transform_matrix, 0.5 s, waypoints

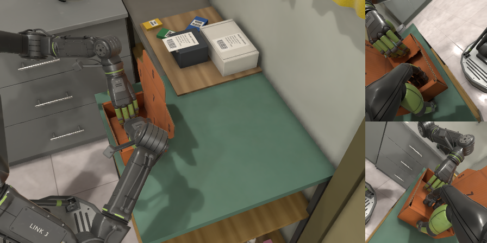R 408 -51 819, -1 14 -99, -4 99 14, 43, tips 15 18 124, 21 75 126, 4 77 126, -12 76 122, -27 78 109. L 402 119 781, 0 8 -100, 0 100 8, 51, tips 15 -15 124, 21 -82 126, 4 -79 126, -12 -80 122, -28 -82 109. Base. Camera 306 -730 1728, 22 60 -77, 93 -36 -1
right matrix: -0.999 -0.036 -0.009 0.408 -0.037 0.989 0.143 -0.051 0.004 0.143 -0.990 0.819; gripper: 0.043; thumb: 0.015 0.018 0.124; index: 0.021 0.075 0.126; middle: 0.004 0.077 0.126; ring: -0.012 0.076 0.122; little: -0.027 0.078 0.109
left matrix: -1.000 -0.003 0.000 0.402 -0.003 0.996 0.085 0.119 -0.001 0.085 -0.996 0.781; gripper: 0.051; thumb: 0.015 -0.015 0.124; index: 0.021 -0.082 0.126; middle: 0.004 -0.079 0.126; ring: -0.012 -0.080 0.122; little: -0.028 -0.082 0.109
base: 0.000 0.000 0.000

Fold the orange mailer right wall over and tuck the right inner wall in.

right matrix: -0.999 -0.036 -0.004 0.409 -0.035 0.998 -0.061 -0.055 0.006 -0.061 -0.998 0.792; gripper: 0.031; thumb: 0.015 0.026 0.123; index: 0.021 0.071 0.125; middle: 0.004 0.073 0.125; ring: -0.012 0.068 0.122; little: -0.027 0.072 0.109
left matrix: -1.000 -0.003 -0.003 0.401 -0.004 0.993 0.115 0.122 0.003 0.115 -0.993 0.770; gripper: 0.052; thumb: 0.015 -0.014 0.124; index: 0.021 -0.083 0.127; middle: 0.004 -0.081 0.126
